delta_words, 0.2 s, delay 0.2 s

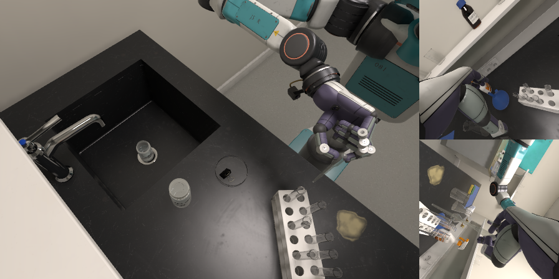R 235 410 176, -28 23 -93, 95 -5 -30, 0, tips 18 36 104, 19 59 104, 7 33 73, -8 29 66, -17 31 59. L 285 396 1, 0 100 0, 70 0 71, 93, tips 15 10 122, 21 -103 119, 4 -105 123, -13 -106 119, -28 -102 98. Camera 898, 2 88 47, 100 -2 0

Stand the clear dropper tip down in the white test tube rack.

R right 3 down 25 near 2 tipnear 1 cw 1t500503499i501496499m500500500r500500499l500500501 L right 0
